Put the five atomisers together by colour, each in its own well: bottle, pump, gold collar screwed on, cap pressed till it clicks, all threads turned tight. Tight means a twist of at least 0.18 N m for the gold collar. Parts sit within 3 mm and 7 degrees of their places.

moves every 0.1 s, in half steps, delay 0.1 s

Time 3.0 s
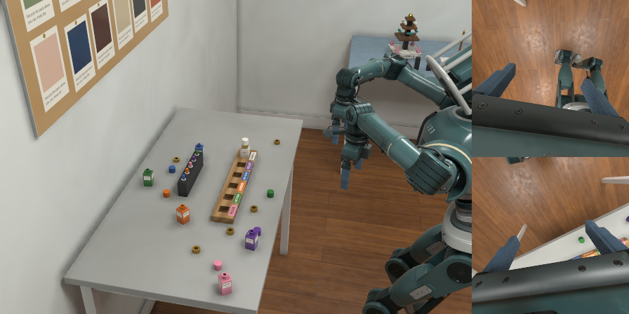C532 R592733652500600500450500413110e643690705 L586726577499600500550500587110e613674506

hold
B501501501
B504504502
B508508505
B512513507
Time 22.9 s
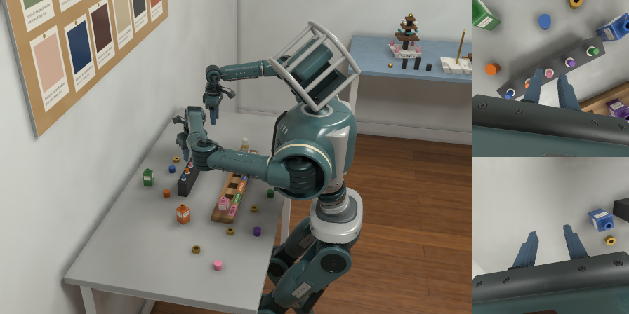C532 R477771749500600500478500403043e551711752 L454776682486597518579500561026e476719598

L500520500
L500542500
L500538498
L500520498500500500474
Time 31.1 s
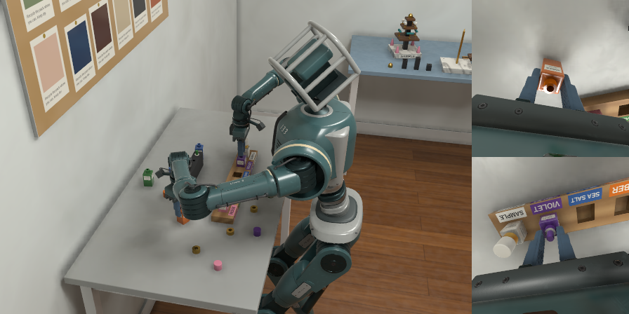C532 R505780699500600500478500403026e555713753 L452791617500600500565500576034e471725545

R493456503500504500500 L508464511500498500500
R465452517500530500500 L533458534500490500500
R431462533500562500500 L559460562500480500500
R405482546500584500500 L574470580500476500500
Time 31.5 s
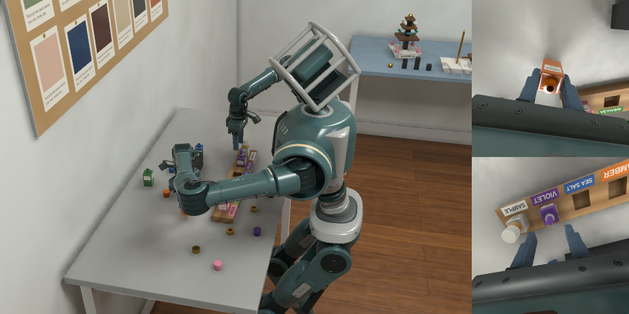C532 R499772702500600500462500408047e555711752 L457784622500600500561500579034e470722547

R396504552500592500500e448490483 L579480583500474500500
R390512553502598500500 L581484584500472500500e492490585
R390514553502598502500 L579486585500474500500e497490590
R396524550500592502500 L581486586500474498500e504496597
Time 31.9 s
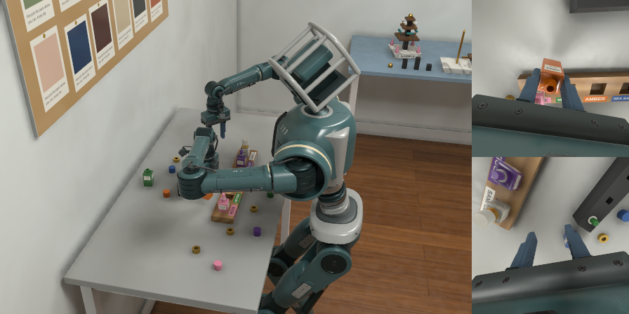C532 R476772713501600500411501455047e544709749 L474780640499600500544501590034e468720563

R409534544500580502500 L581486586500472498500e512504595
R442536527502552502500 L576498581502474500500e517508590
R476534513502522502500 L566512571502478502500
R495520505502506502500 L541520543500486500500
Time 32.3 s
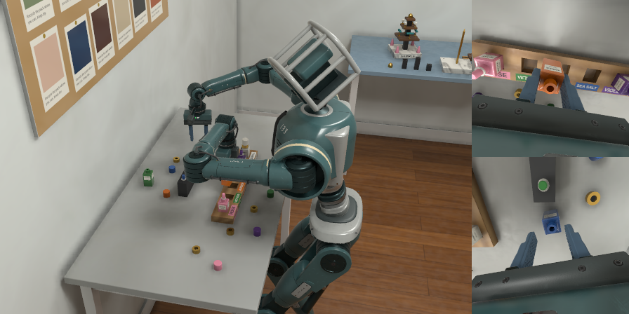C532 R461778721501600499400501503047e531710743 L492779659500600500526500597034e471721584

L518522519500494500500
R500502498 L505516503
hold
hold
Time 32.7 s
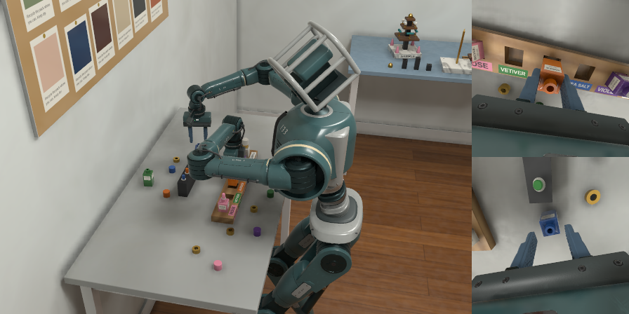C532 R460780721500600500400500504047e531712743 L496782663500600500521500598034e473723592

hold
R502520502 L498508500
R503540504 L498520500
R503550504 L500528502
R500546502 L502528502
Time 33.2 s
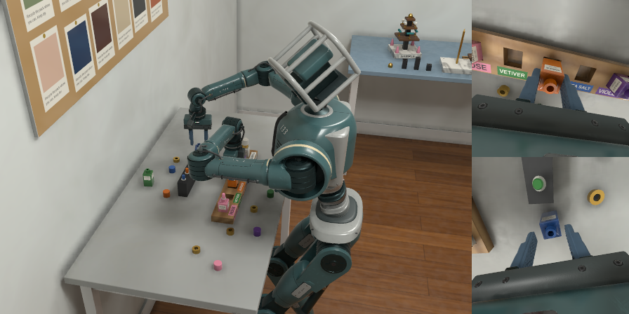C532 R461784722500600500400500504047e531714743 L496784663500600500521500598034e473724592

R500530500 L500524500
R500514500 L500516500
L500508500
hold
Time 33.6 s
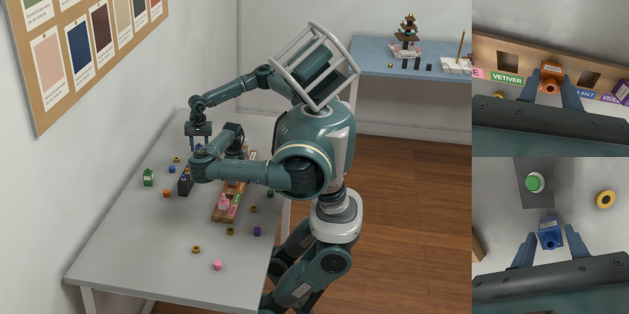C532 R461791722500600500400500504047e530716743 L496790663500600500521500598034e474727592

hold
R500500500498500500460 L500502500500500500510
R500500500498500500460
R500500500500500500460
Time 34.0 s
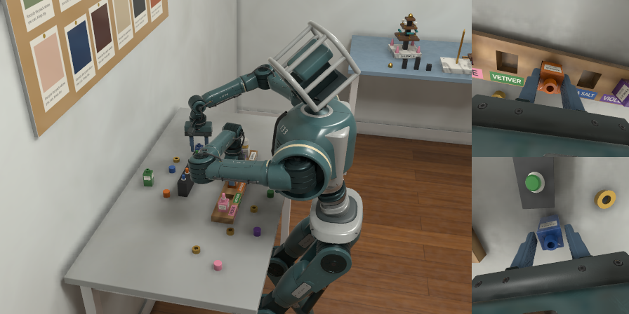C532 R461791722500600500400500504047e530717743 L496790663500600500521500598039e474727592

R500498500500500500461
hold
hold
R498488500 L500486500
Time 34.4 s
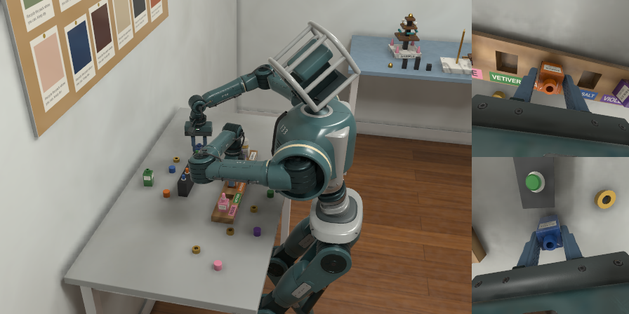C532 R461791722500600500400500504034e530717743 L496790663500600500521500598044e474727592

R498470500 L500460500
R505440493 L499434494500494500500
R517410484502502500500 L495416485500484500500
R538412462502506500500 L486424460500460500496
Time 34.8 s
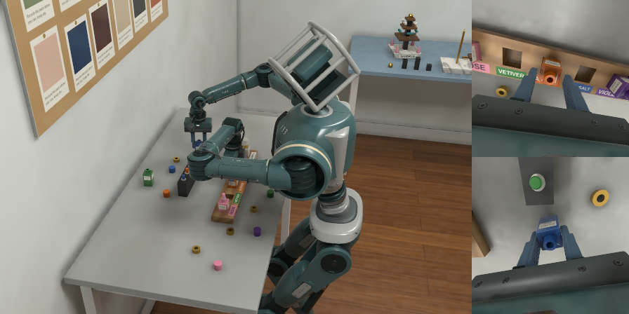C532 R461785722500600499400500504034e531714743 L496782662500600500520500598044e473723591

R565446435500508498500 L476456427500428500500
R582480417500510498500e529488515 L468484404500406500500
R587502412500512498500e522490510 L467498398500400500500
R589514412498512498500 L467504398500398500500
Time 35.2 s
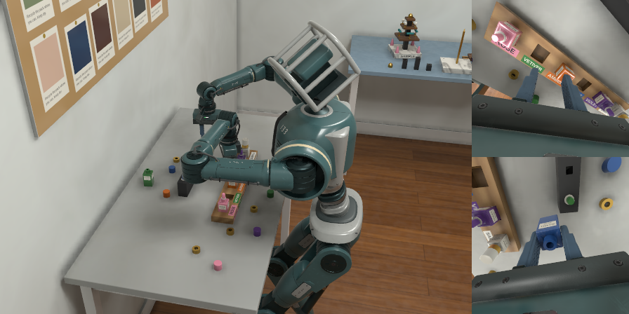C532 R473772709500600500400499510034e538709747 L491771648500600500471500596040e469717576

R587516412498512498500 L467504400498398500500
R586520415500510500500 L465504399498398498500
R580530420500510500500 L467506398500398498500
R560534440500508498500 L467506400500400500500
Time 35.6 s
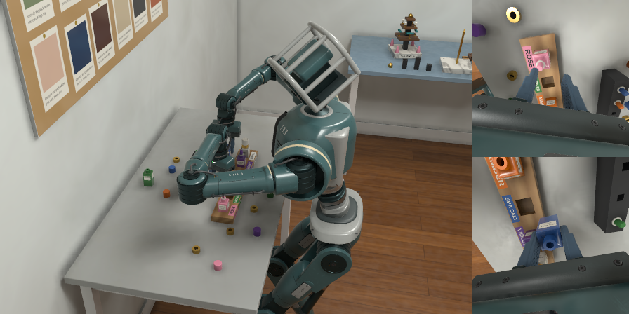C532 R492775689499600500402499518034e539709747 L483772626500600500412500548040e469719552

R533534467 L465504399498398500500
R512524490 L465506401498398500500
R504512497498500500500 L467512400498398500500
L467524400498400500500
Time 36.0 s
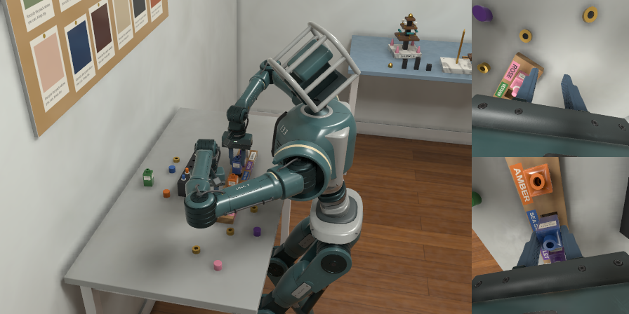C532 R501782681500600500402500522034e535712745 L475773603500600501404500472040e477720528

L467540400500400498500
L472560416500414500500
L478578439498438500500
L487574466498464500500e519516484
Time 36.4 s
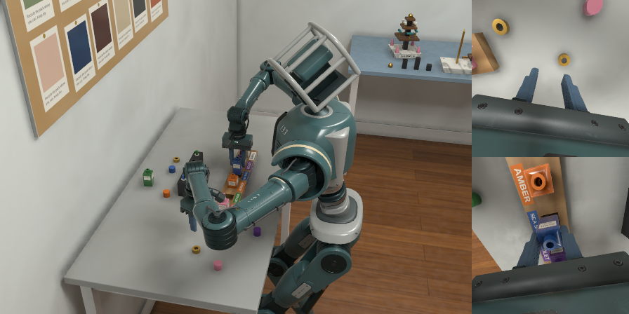C532 R501782681500600500402500522034e536712746 L468782582500600501447501415040e490723511

L495554485500484500500
L497528494
hold
L500500502500500500500
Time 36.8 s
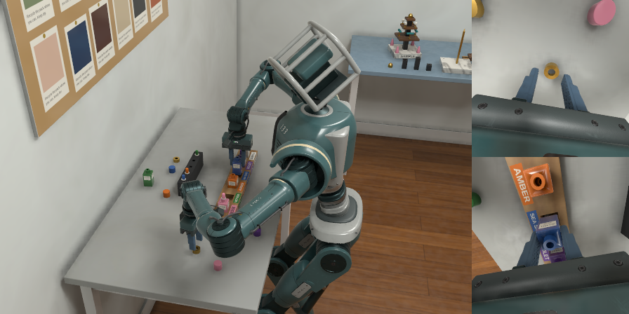C532 R501782681500600500402500522034e535712746 L466794577500600500462501408040e493726509

hold
hold
hold
R498510502 L500520498
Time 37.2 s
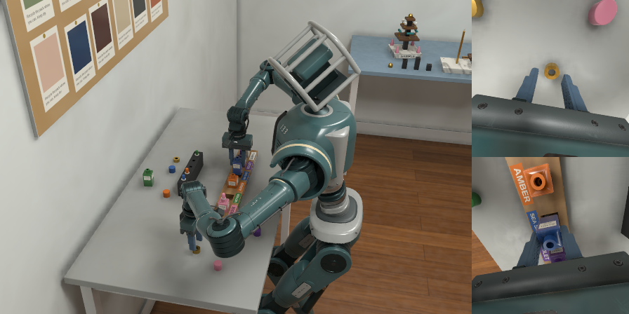C532 R501782681500600500402500522034e535712746 L466794578500600500462501407040e493726509

R498520502 L499538494
R500528500 L499532496
R500528500500502500500 L502514500
R500524502 L500504500
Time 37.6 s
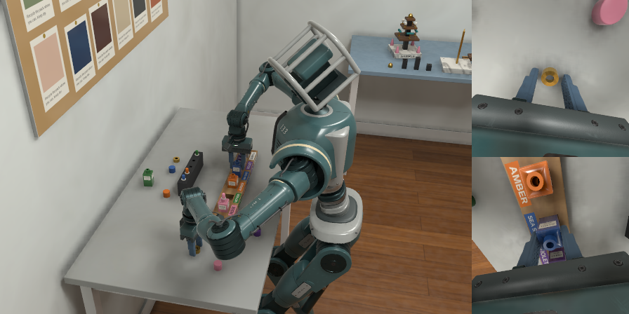C532 R500787681500600500402500522034e535714745 L466800577501600500462501408040e493728509

R500520500
R500510500 L500500500
hold
R500502500
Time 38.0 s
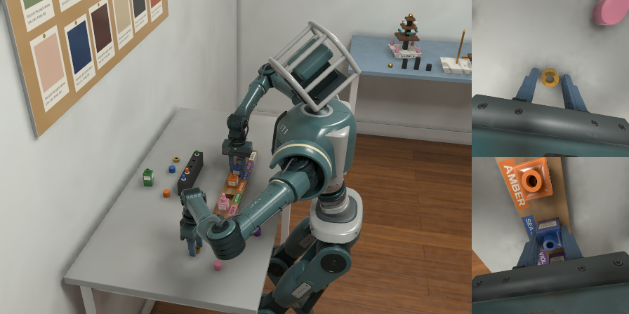C532 R500790681500600500403500522034e535716745 L466800577500600500462501408040e493728509

hold
R500500500
hold
hold
hold
R500500500500500500510 L500500500500500500460
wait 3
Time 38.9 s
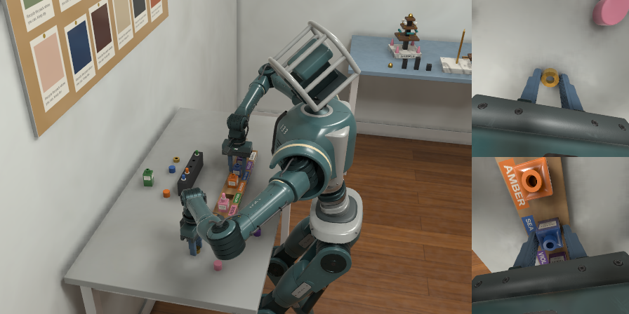C532 R500790681500600500403500523044e535716745 L466800577500600500462501408027e493728509

R500498500
R500470500
R498432500
R489422496
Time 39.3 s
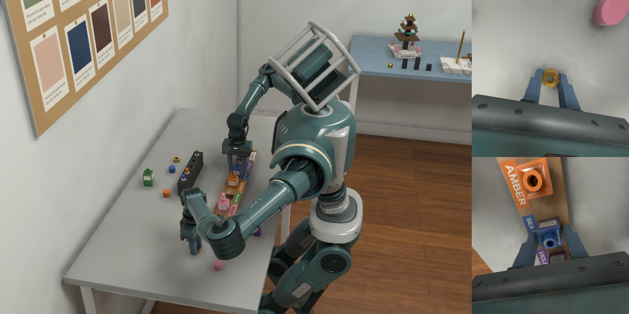C532 R500787681500600500403500523044e535715745 L466800577501600500462500408026e493728509

R473432489500500500482
R442458474
R409482460e425484449
R391492451
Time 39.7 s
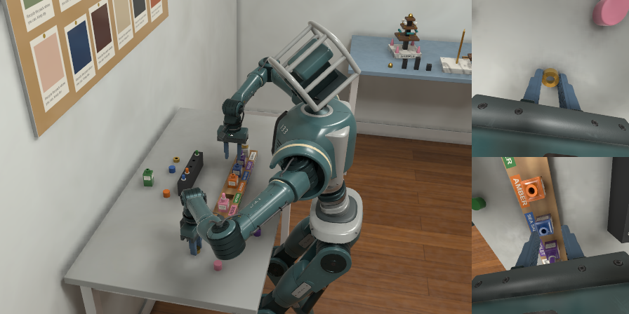C532 R494773679500600500403500523032e531709743 L466800577500600500462500408026e493728509

R389494450
R393494451
R391494451
R396502455
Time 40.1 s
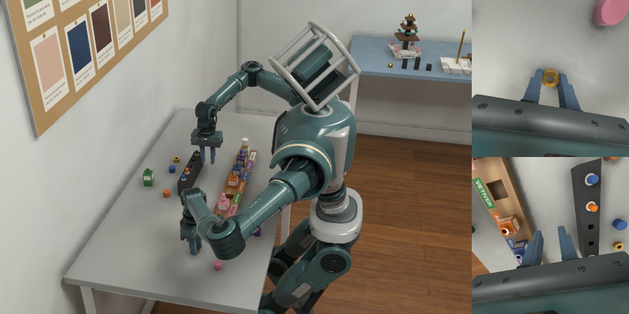C532 R470771668500600500403501523026e513708728 L466800577500600500462500408026e493728509

R402514457
R436524471
R471528489
R492522500
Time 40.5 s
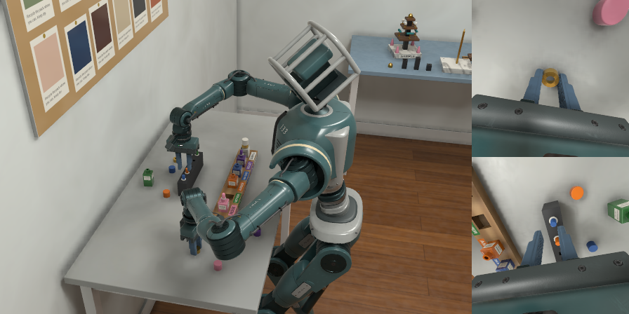C532 R450774660501600500403501523026e502711713 L466800577501600500462501408026e493728509

hold
hold
hold
R500522502
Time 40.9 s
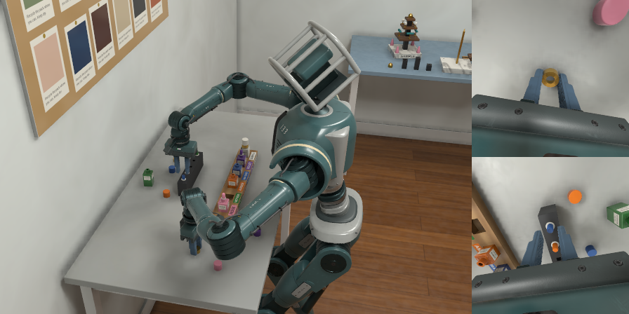C532 R449776660500600500403500523026e502712712 L466800577500600500462501408026e493728509

R500542502
R500536502
R500516500500498500474
hold
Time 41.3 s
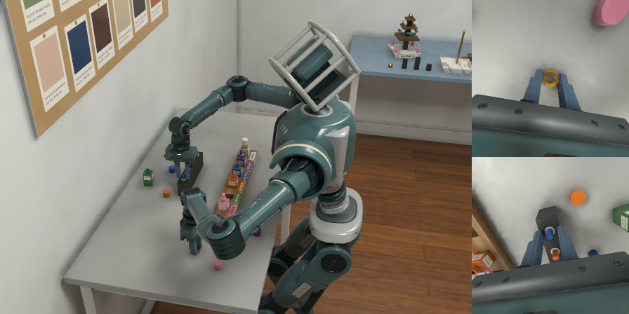C532 R449783660500600500403500523026e502715712 L466800577501600500462501408026e493728509

R500500500500500500500
hold
R500500500
hold
R500496500
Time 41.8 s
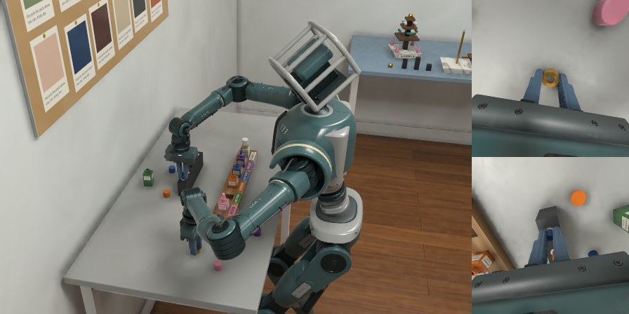C532 R449783660500600500403500522010e502716712 L466800577500600500462500408026e493728509

R500478500
R500454500
R504418501e505454507
R513394506e510438512
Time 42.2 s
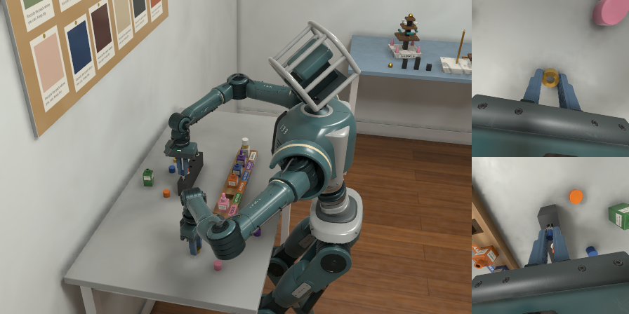C532 R449776660500600500402500522010e502713712 L466800577501600500462501408026e493728509

R549416521
R587456541
R609478551
R615488549
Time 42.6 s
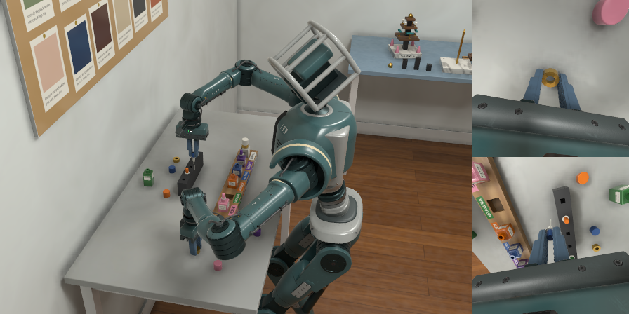C532 R463760666499600500402499522010e509703722 L466800577501600500462501408026e493728509

R617492549
R615496549
R611504548
R600514544
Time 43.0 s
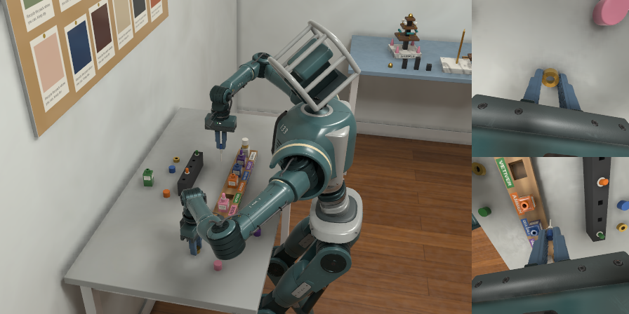C532 R488759676499600499402499522010e526702738 L466800577501600500462501408026e493728509

R564524529
R531530512
R509520502
hold
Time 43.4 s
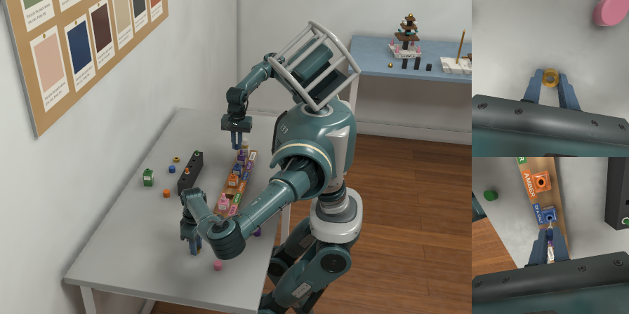C532 R500763681500600500402500522010e537705746 L466800577501600500462501408026e493728509

hold
hold
R500514500e500500500
R502528500e498506498
R502538500e498510500
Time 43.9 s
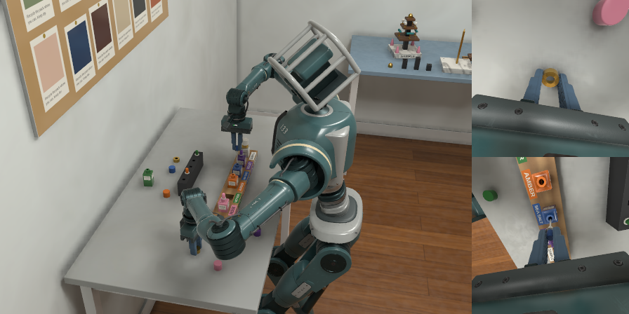C532 R500765681500600500403500522010e537706746 L466800577500600500462500408026e493728509

R500546500e496516499
R500550502
R500548500
R500538500
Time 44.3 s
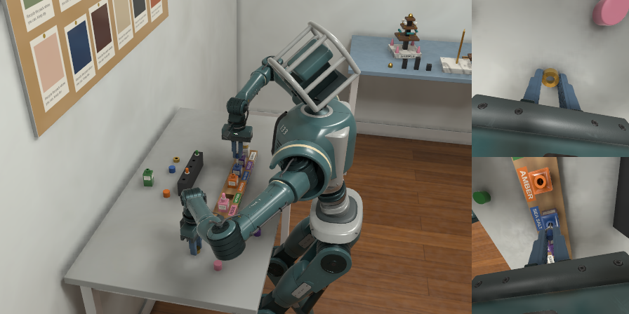C532 R501775681500600500402500522010e537709746 L466800577501600500462501408026e493728509

R500524500
R500510500
R500502500
hold
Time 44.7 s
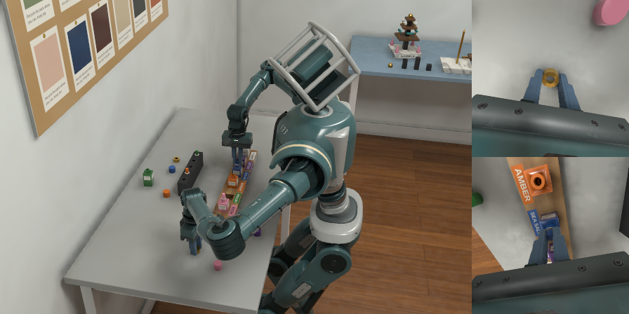C532 R500780681500600500403500522010e536712746 L466800577500600500462501408026e493728509

hold
R500502500500500500511
hold
hold
hold
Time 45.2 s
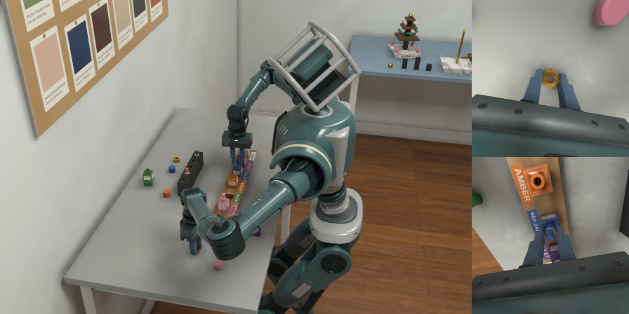C532 R500781681500600500403500522021e536712746 L466800577500600500462500408026e493728509

R500486500500500500519
R500462500
R478456512500498500500
R437470532500496500500
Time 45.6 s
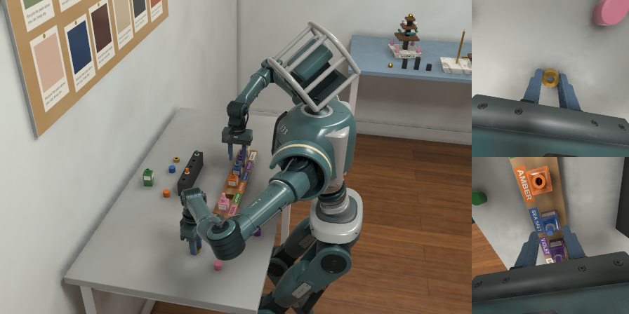C532 R500775681500600500402500522040e536711746 L466800577500600500462501408026e493728509

R405486548500494500500
R392498555500492500500e477496488
R391504557500490500500e468496482
R387504560500490500500
